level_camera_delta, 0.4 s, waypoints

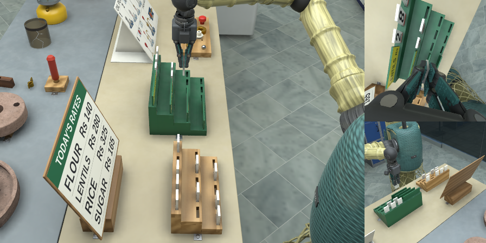R 20 785 1155, 1 100 -1, 100 -1 0, 6. Camera 1027, 1 68 73, 100 -2 0

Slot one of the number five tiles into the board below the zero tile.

R469496616501500500494
